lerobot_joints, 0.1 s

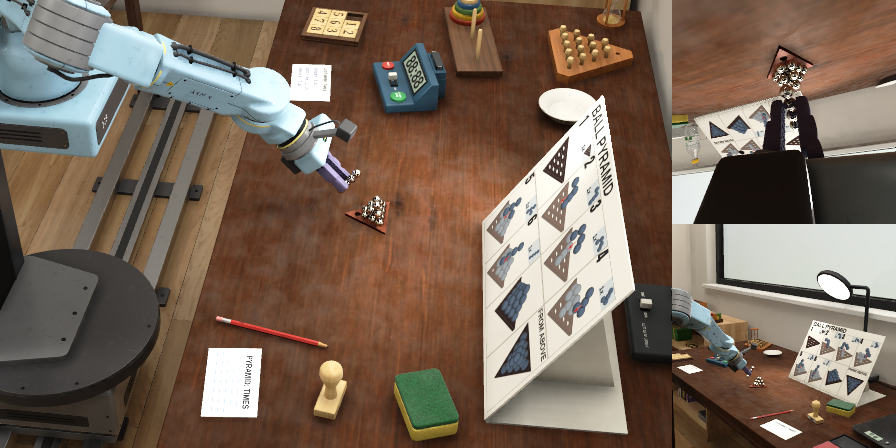R joints 64 68 60 113 -140 35 -106, 614 -188 75, 66 2 -75, 4 100 6, 12. Torso joints 503. Base. Camera 756 -1599 1179, -8 76 -64, 99 12 2
{"j1.pos": 64.5, "j2.pos": 67.7, "j3.pos": 59.7, "j4.pos": 113.3, "j5.pos": -139.9, "j6.pos": 35.3, "j7.pos": -105.8, "grip.pos": 17, "t1.pos": 502.5, "forward.pos": 0.0, "left.pos": 0.0, "turn_left.pos": 0.0}

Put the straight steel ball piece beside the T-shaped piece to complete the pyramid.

{"j1.pos": 62.2, "j2.pos": 69.3, "j3.pos": 58.2, "j4.pos": 110.2, "j5.pos": -139.2, "j6.pos": 34.6, "j7.pos": -106.3, "grip.pos": 0, "t1.pos": 502.4, "forward.pos": -0.1, "left.pos": 0.0, "turn_left.pos": 0.0}
